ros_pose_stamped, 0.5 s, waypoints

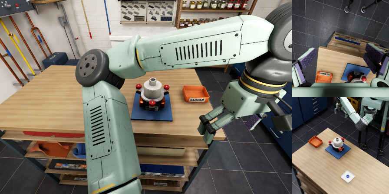R 396 -266 180, 0 0 -100, 0 100 0, 120. Base. Camera 239 -17 475, 75 -16 -65, -21 -98 0
pose: {position: {x: 0.3957, y: -0.2662, z: 0.1797}, orientation: {x: 0.000, y: 1.000, z: 0.000, w: 0.000}}
gripper: {position: 0.1200}
base: {forward: 0.0000, left: 0.0000, turn_left: 0.000}

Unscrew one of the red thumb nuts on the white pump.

pose: {position: {x: 0.4227, y: -0.2503, z: 0.1798}, orientation: {x: 0.049, y: 0.999, z: 0.000, w: 0.000}}
